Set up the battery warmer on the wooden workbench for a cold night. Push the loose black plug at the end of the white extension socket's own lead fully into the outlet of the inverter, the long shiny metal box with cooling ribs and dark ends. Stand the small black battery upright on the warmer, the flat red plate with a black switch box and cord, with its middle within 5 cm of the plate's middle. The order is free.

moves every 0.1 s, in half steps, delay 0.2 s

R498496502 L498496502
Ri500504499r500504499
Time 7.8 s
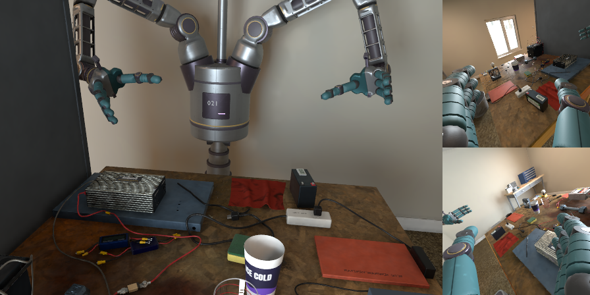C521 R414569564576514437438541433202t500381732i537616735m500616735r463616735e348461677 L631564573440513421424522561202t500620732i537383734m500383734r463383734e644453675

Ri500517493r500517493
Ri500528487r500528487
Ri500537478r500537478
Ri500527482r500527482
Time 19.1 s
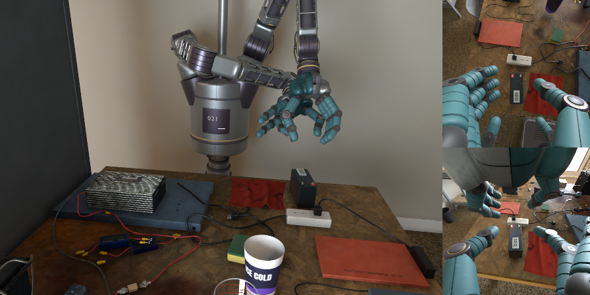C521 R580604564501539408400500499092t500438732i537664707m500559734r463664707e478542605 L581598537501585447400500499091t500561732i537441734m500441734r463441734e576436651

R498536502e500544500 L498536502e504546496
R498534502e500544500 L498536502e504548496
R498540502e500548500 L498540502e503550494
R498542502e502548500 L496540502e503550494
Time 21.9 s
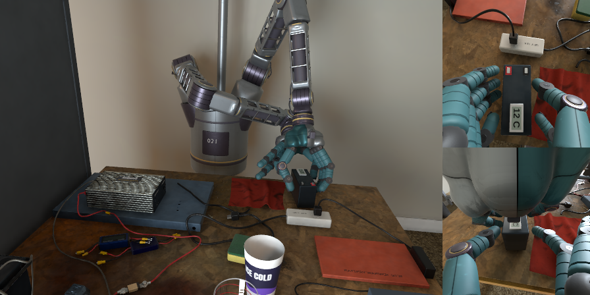C521 R580646557502539408400500498084t500443732i537663708m500555735r463661710e477576606 L581647533501585447400499497084t500557732i537445735m500445735r463445735e568475633

hold
hold
Rt500503500m500497500r500504497 Lt500497500i500503500m500503500r500503500
Rt500505500m500495500 Lt500495500i500505500m500505500r500505500
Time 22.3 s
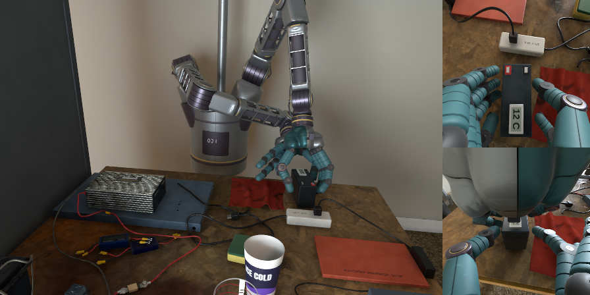C521 R580646557502539408400500497084t500443732i537664706m500555735r463661710e477576606 L580647534501585447400499497084t500557732i537445735m500445735r463445735e567475633

R498496502m500495500 Li500505500m500505500r500505500
Rt500505500m500494500 Lt500495500i500505500m500505500r500505500
Rt500505500m500494500 Lt500495500i500505500m500505500r500505500
Rt500505500m500494500 Lt500495500i500505500m500505500r500505500
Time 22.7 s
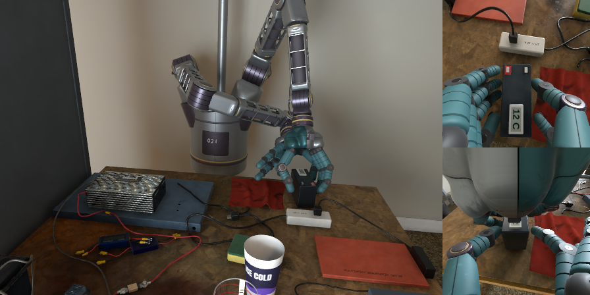C521 R580646557503539408400500497076t500447732i537664706m500550735r463664707e477576606 L581647534501585447400500497076t500553732i537449735m500449735r463449735e567475633

Rt500505500m500494500 Lt500495500i500505500m500505500r500505500
Rt500505500m500494500 Lt500495500i500505500m500505500r500505500
Rt500501500m500494500 Lt500495500i500505500m500505500r500505500
Rt500501500m500499500 Lt500501500i500505500m500505500r500505500
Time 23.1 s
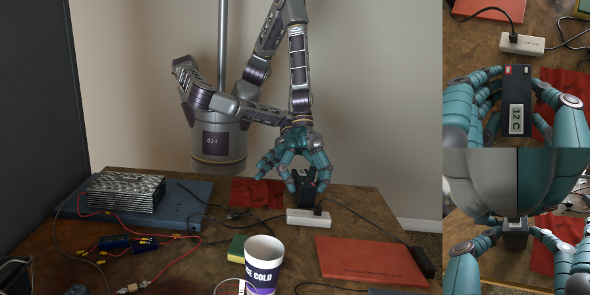C521 R580646557503539408400500497065t500451732i537664706m500544735r463664707e477576606 L581647534501585447400500497066t500549732i537454735m500454735r463454735e567475633

Rt500511497i500495504m500484495r500496504 Lt500499500i500501500m500501500r500501500
Rt500523494i500490508m500468489r500490508 Lt500488497i500505498m500505498r500506498
Rt500531491i500490508m500456483r500490508 Lt500476494i500510497m500510497r500510497
Rt500530491i500490508r500490508 Lt500469490i500515496m500515496r500515496
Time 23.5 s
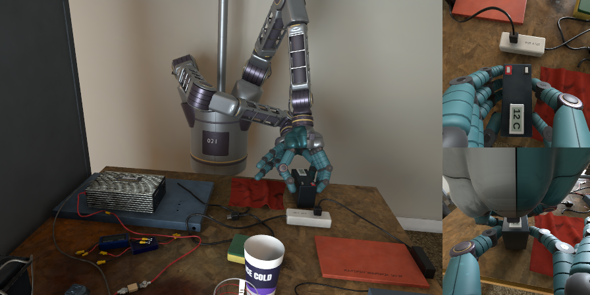C521 R580646557503539408400500497059t500453732i537660710m500540734r463661710e477576606 L581647534501585447400500497062t500548732i537458735m500458735r463457735e567475633

Rt500530491i500490507r500490507
Ri500490507r500490507 Li500515496m500516496r500516496
Ri500489507r500489507 Lt500471491
Ri500489507r500489507
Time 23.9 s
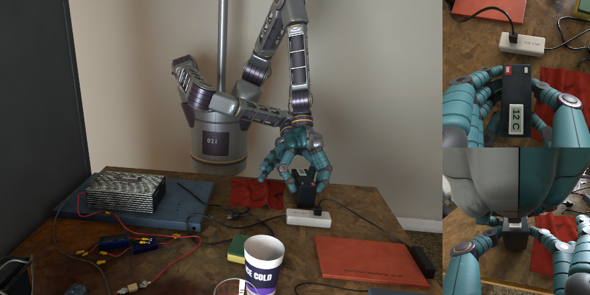C521 R580646557503539408400500497058t500454732i537647719m500540734r463647720e477576606 L581647533501585447400500497059t500545731i537459734m500458734r463458734e567475633

Ri500489506r500489506
Ri500489506r500489506
Ri500489506r500490505
Ri500490505r500491504
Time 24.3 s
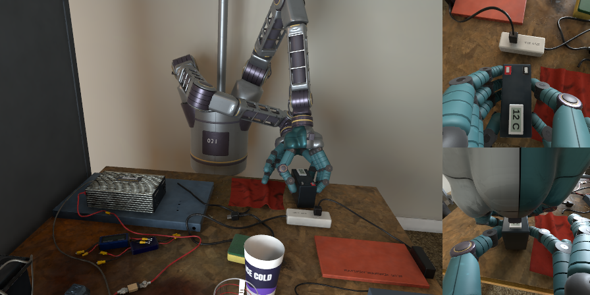C521 R580646557503539408400500497058t500454732i537634727m500540734r463634727e477576606 L581647533501585447400500497059t500545731i537459734m500458734r463458734e567475633

L498494504
hold
hold
R498486502 L500484504
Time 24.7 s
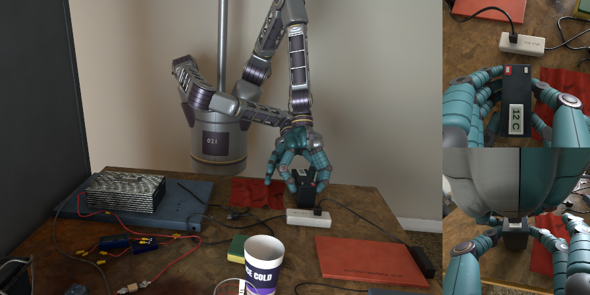C521 R580646557503539408400500497058t500454732i537625732m500540734r463626731e477576606 L581647533501585447400500497059t500545731i537459734m500458734r463458734e567475633

R498476500 L500474502
R498454498 L500452500
R498432496 L498430496
R498412496 L500404498
R500406496e494462497 L502398498
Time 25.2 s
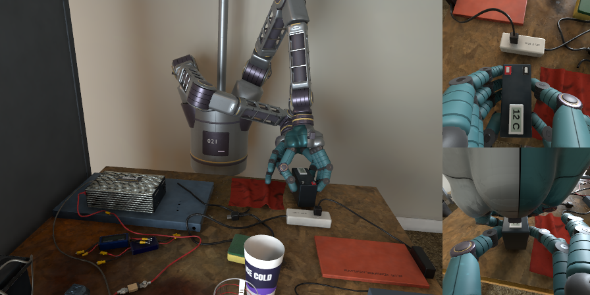C521 R581642556503539408400500497058t500454732i537625732m500540734r463625731e476572605 L581643533501585447400500497059t500545731i537459734m500458734r463458734e569471638

R499412494 L502404496
R499426492 L499420494
R497446494 L500440496
R498462498 L498456500498502500500
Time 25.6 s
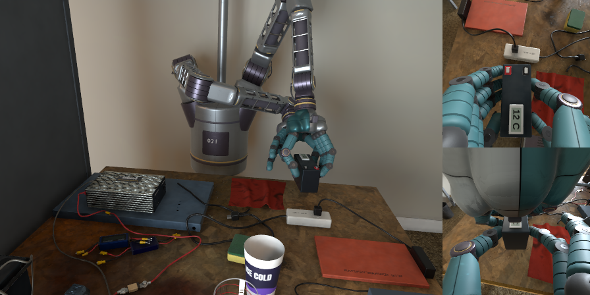C521 R581626555503540408400500497058t500454732i537625732m500540734r463625731e474564604 L581627532502585448400500496059t500545731i537459734m500458734r463458734e577465650

R498478500 L498472502
R496486500
hold
hold
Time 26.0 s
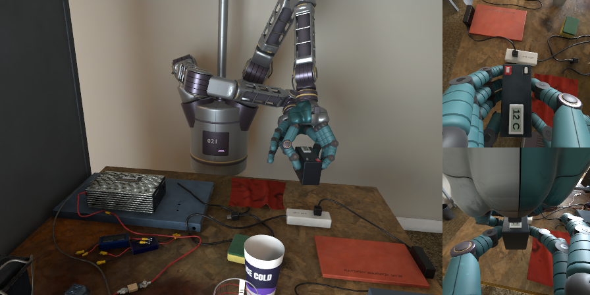C521 R581621554503540408400500497058t500454732i537625732m500540734r463625731e474561604 L581621531502585448400500497059t500545731i537459734m500458734r463458734e579464653

R498484498 L498478500
R499476492 L499470494
R502464482 L504458483e514504500
R505456471 L507450473e516506500
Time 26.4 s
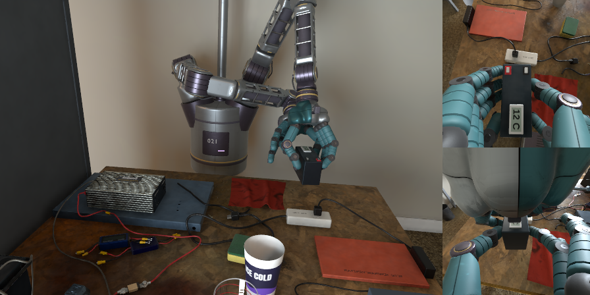C521 R582620554503539408400500497058t500454732i537625732m500540734r463625731e474561604 L582621531501585447400500497059t500545731i537459734m500458734r463458734e580464654

R507452455500498500500 L509446457498500500500e527514493
R512452440500496500500 L518446442498496498500e534524482
R514460424498494498500 L522454427498494500500e528532465
R517472414498492498500 L527464417498494500500e521540451
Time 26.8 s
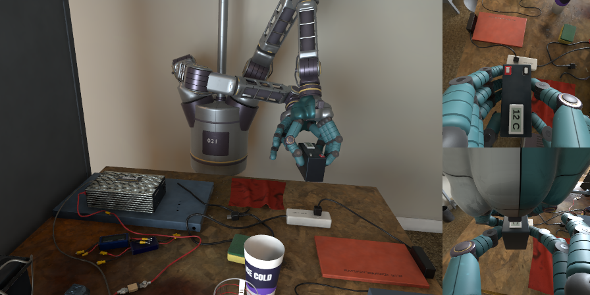C521 R583613546503540408400499496058t500454732i537625732m500540734r463625731e473556604 L583614523502585448400500496059t500545731i537459734m500458734r463458734e584466653

R518484407498492498500 L528476410496494500500e520550440
R518488404498490498500 L530482406494492499500e517554434
R517490402498488498500 L532482406494490499500e508556431
R515488402498488498500 L530482404494490499500
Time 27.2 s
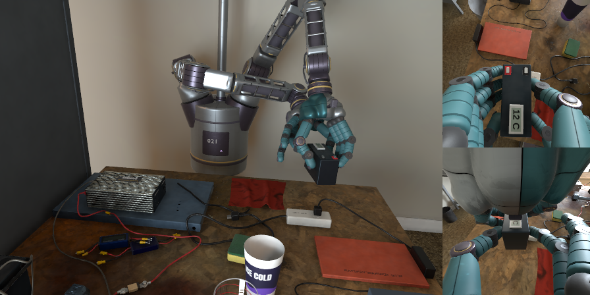C521 R588610528507540409400499492058t500454732i537625732m500540734r463625731e471555604 L589610505504586449400499491059t500545731i537459734m500458734r463458735e588475643

R517488402498490496500 L530482404494492499500e510566428
R519490401498490496500 L532482406494492497500e510570428
R519490401498490498500 L534482406494490497500e502574427
R515488402498488498500 L530482404494490499500e494580426
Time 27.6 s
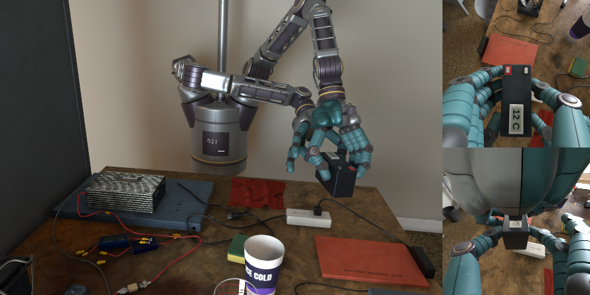C521 R592610510513540409401499486058t500454732i537625732m500540734r463625731e472556604 L594611487507586450401499485059t500545731i537459734m500458734r463458735e589484632

R515488402498488496500 L530480404494490499500e498592426
R516490404498490496500 L530482408494492497500
R515498414496492496500 L529490416492492497500
R510508424496492498500 L524500427492494497500
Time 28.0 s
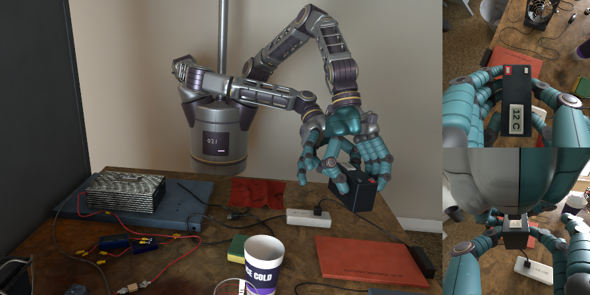C521 R597610489519541411402499479058t500454731i537625732m500540734r463625731e476558605 L601611467510587451402499479059t500546732i537459734m500459734r463458735e589501618

R506524441496494498500 L518516444494494497500
R501536456496496496500 L512528458
R499550476 L506544477
R496560486e534562514 L503552488e506562481
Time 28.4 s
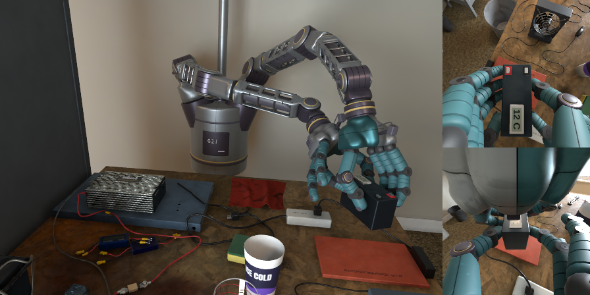C521 R602615472524541412404499473058t500454731i537625732m500540734r463625731e486564608 L607616450513587452404499473059t500546732i537459734m500459734r463459735e585525603

R495564494 L502556496494500497500e510556485
R496564496 L502556498e504550485
R494556497 L498550498
R492546499 L498540500
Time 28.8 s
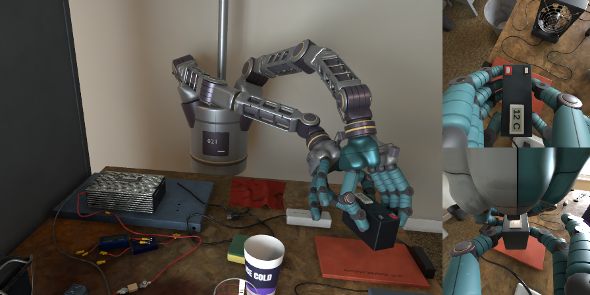C521 R603629468526540412404500472058t500454731i537625732m500540734r463625731e490574610 L608630446515586450404500472059t500546732i537459734m500459734r463459734e586534600

R492534503 L498528502
R494524503 L498520504
R494514505500502500500 L498508504
R492508505 L497502506
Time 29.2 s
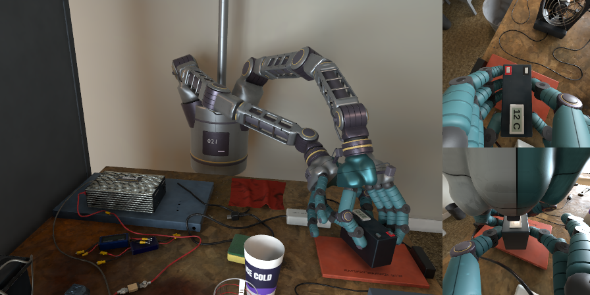C521 R603641467526539412404500472058t500454731i537625732m500540734r463625731e493580612 L608641445515585450404500472059t500546732i537459734m500459734r463459734e586540599

R492500503 L496494504
R492494505 L498490504
hold
hold
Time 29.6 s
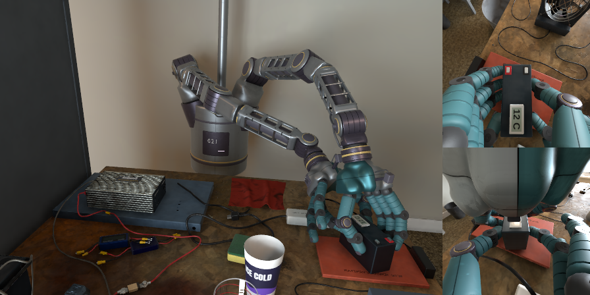C521 R603644468526539412404500472058t500454731i537625732m500540734r463625731e495582612 L608644445515585450404500472059t500546732i537459734m500459734r463459734e586541599

R492498503t500515496m500477493 L498496502t500485496i500507498m500507498r500507498
Rt500499500m500499500 Lt500499500i500500501m500501500r500501500
Rm500501500 Lt500501500i500499500m500499500r500499500
Rt500499500m500502500 Lt500501500i500498500m500498500r500498500
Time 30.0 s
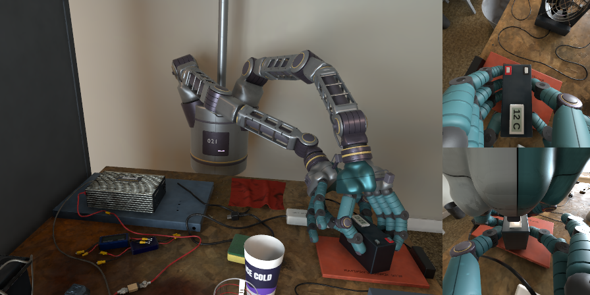C521 R603644467526539412404500472059t500453732i537625732m500540734r463625731e495582613 L608645445514585450404500472059t500547732i537459734m500459734r463459734e586542598

Rt500499500m500502500 Lt500501500i500498500m500497500r500497500
Rt500499500m500503500 L494498505t500501500i500497500m500497500r500497500
Rt500493500i500516492m500510500r500516492 Lt500507499i500491500m500491500r500491500
Rt500491500i500526485m500510500r500526485 Lt500509499i500491500m500491500
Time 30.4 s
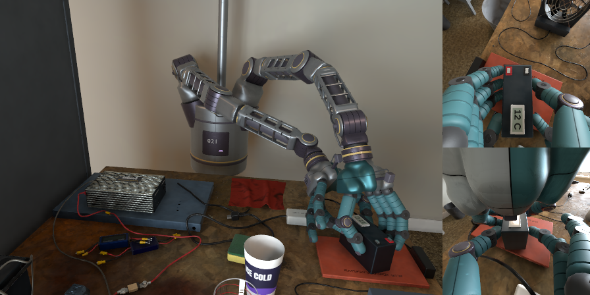C521 R602644468525539411404500473064t500450732i537625732m500542734r463625731e495582613 L608644445514585449404500472065t500550732i537457734m500457734r463456734e586542599

R498496504t500491500i500526485r500526485 Lt500507500r500493500
Rt500497500i500523484r500522484 Lt500502500
Rt500502500i500515488r500514489 Lt500499500
Ri500510492r500510492 Li500499500
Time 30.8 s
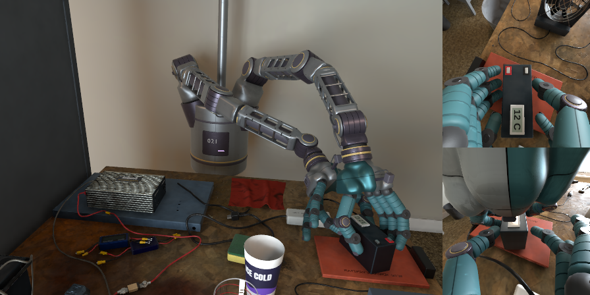C521 R602644467525539411404500473082t500442732i537650718m500552735r463651717e496582613 L608645445515585449404500473081t500557732i537448734m500448734r463448734e586542599

R497492506i500505495 L496490504
R495486513i500503498r500502498 L497484506
R492474521 L495468511
R489462529r500501499 L494452517
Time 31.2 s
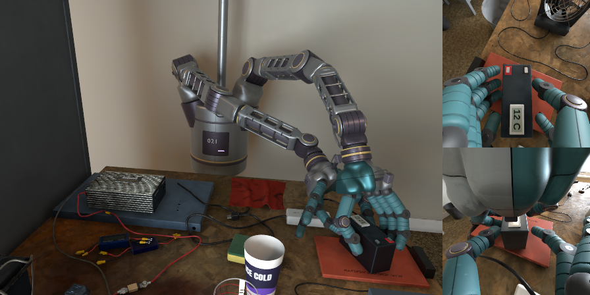C521 R602644468525539411404500473080t500444732i537663708m500552735r463664707e494581612 L608644445515585449404500473081t500556732i537448734m500447734r463448734e586541599

R486448540 L492434521
R481438550e443466478 L489424527500502500500
R480428559e443464478 L484424536496504500500e511428529
R481422562i500501499 L477430551492508501500
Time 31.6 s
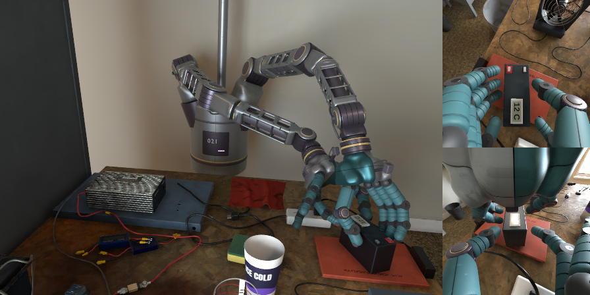C521 R601638473525539411404500473080t500444732i537663707m500552735r463665706e486577609 L607637448515584448404500473081t500556732i537448734m500447734r463448734e587533601

R479424563 L477450549
R470428560 L485474530498504502500
R457446549502500502500i500502498 L493494507
R440464539502500504500e436476489
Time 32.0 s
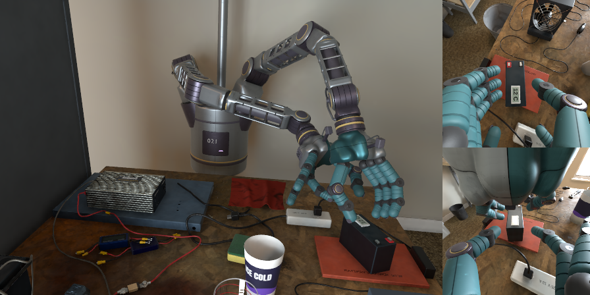C521 R596622487525538411404500473080t500444732i537663708m500552735r463664706e469565603 L603623457513581443403499476081t500556732i537448734m500447734r463447734e591512612

R425482528505500508500 Le501520492
R411494518505498510500
R407514512510494517500 L497498508
R414510503511492523500
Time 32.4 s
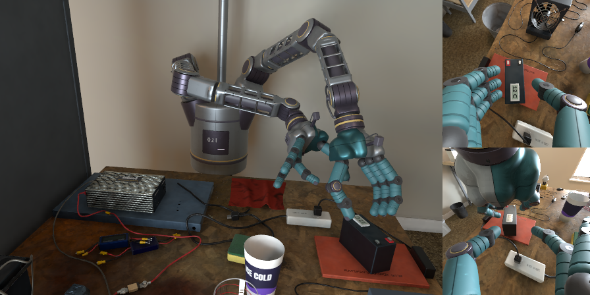C521 R583616495525540412404498472080t500444732i537662709m500552735r463664706e453561601 L603623456512582444403498477081t500556732i537448734m500447734r463447734e591513611

R428508504515490529500
R444506502518490532500
R452502501520488534500
R458500503522488534500
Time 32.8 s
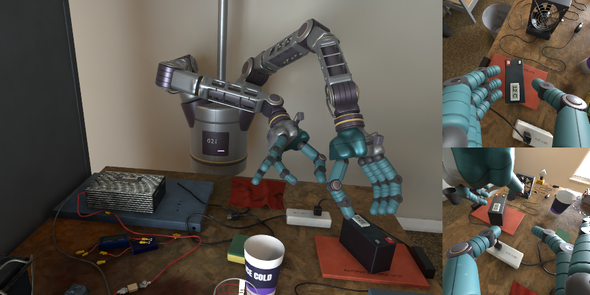C521 R567620497523550417408485465080t500444732i537662709m500552735r463664706e442551602 L603623457512582444403498477081t500556732i537448734m500447734r463447734e591513611

R462498502522486532500 L498494504
R464500502522486532500e517474504
R464500502522484532500
R464502502521482530500
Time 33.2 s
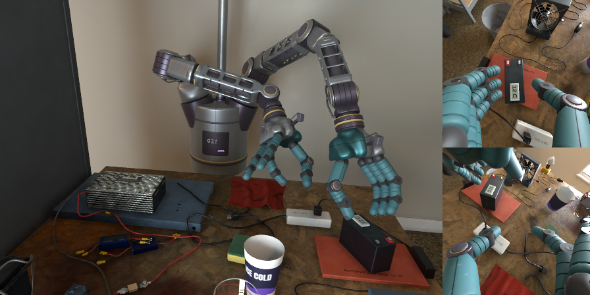C521 R559622497518565426417469453080t500444732i537662709m500552735r463664706e442541604 L603623457512582444403498477081t500556732i537448734m500447734r463447734e591512611

R464500502519482530500 L498496502
R462500502521482528500
R466500502521482526500 L490492517496502498500
R466502500519482524500 L477484545490508499500
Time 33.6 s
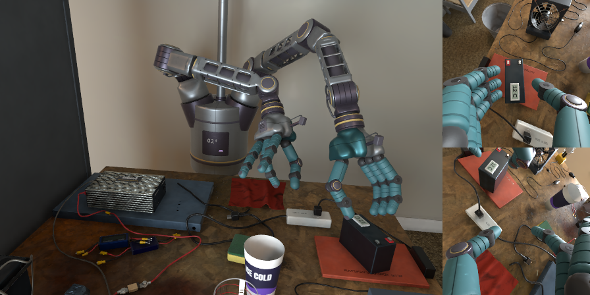C521 R552623497513576437430461439080t500444732i537662709m500552735r463664706e444538604 L603623457512582444403498477081t500556732i537448734m500447734r463447734e591512611

R470502503516484520500 L465480568484512500500
R474498505514486517500 L465480570484512500500
R480498502511488513500 L464488560488510499500
R482500500509490511500 L469494550492508499500
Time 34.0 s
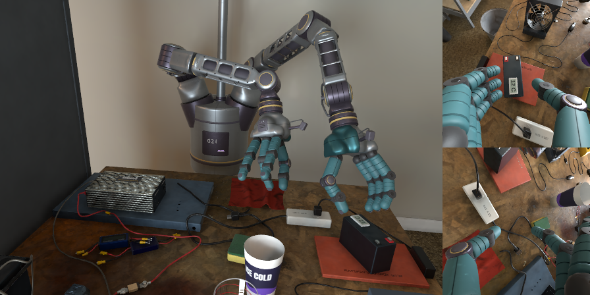C521 R545625497506587451448461424080t500444732i537662709m500552735r463664706e448538604 L599621466509577436402497482081t500556732i537448734m500447734r463447734e591497621

R482502500509492511500 L469498548492508499500
R484500502507492511500 L471498547492508501500
R484498504507492509500 L471498547494508501500
R484498502507492507500 L475498545494506499500e445480498
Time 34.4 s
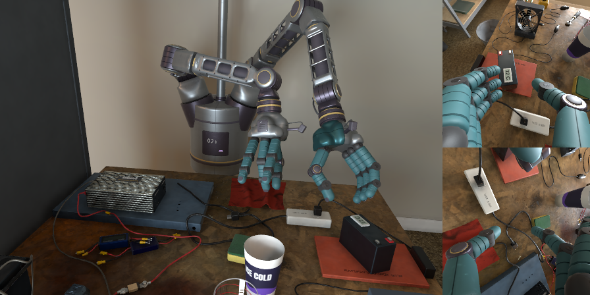C521 R541626498503591459458464417080t500444732i537662709m500552735r463664706e452539604 L593620475505570429401496489081t500556732i537448734m500447734r463447734e578486625

R486498502507492507500 L476498541494506499500e451486497
R484498502507490507500 L476496539492504499500e466490500
R482500502509488509500 L471498551490506497500e470488505
R470504499514484515500 L458496577483512496500e461482508
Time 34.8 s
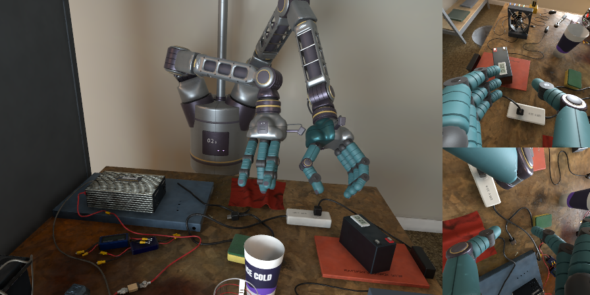C521 R539627498501593464466467412080t500444732i537662709m500552735r463664706e455541604 L589619484501565424400495495081t500556732i537448734m500447734r463447734e568481626

R460514500520478518500 L446494594477516496500e461482508
R452524503520478518500 L445492601474516497500e474490505
R444538504518480514500 L450494592476514499500
R436552503515482512500 L456496577480512498500
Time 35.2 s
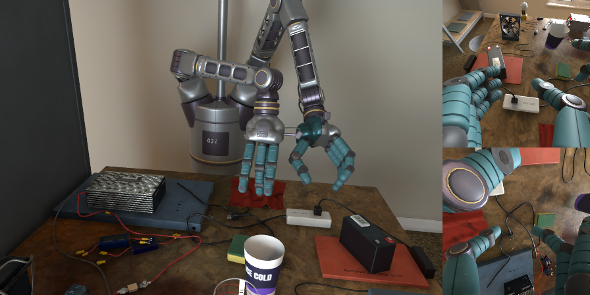C521 R532629498496597476481476405080t500444732i537662709m500552735r463664706e464545604 L580618500495554416400497504081t500556732i537448734m500447734r463447734e560476630

R434556501515484512500 L464496556484510500500
R440552503513486511500 L476498537490508499500
R454540505509490507500 L486500522494504501500
R466526504503494506500
